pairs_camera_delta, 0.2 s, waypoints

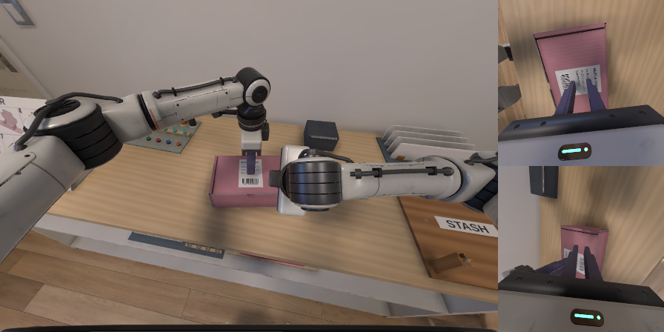R 85 35 495, 0 5 100, -8 100 -5, 15. L 6 1 575, 0 63 77, -1 -77 63, 27. Base. Head 0 49. Camera 539, 0 -66 -75

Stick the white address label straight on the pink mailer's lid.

R: position x=+42 y=-18 z=-1 rotation rx=-4.5 ry=+1.1 rz=+10.8 | L: position x=+0 y=+17 z=-11 rotation rx=+0.0 ry=+0.0 rz=-0.1 | base forward=+0 left=+0 turn_left=+0.0 | head pan=-0.1 tilt=+0.0
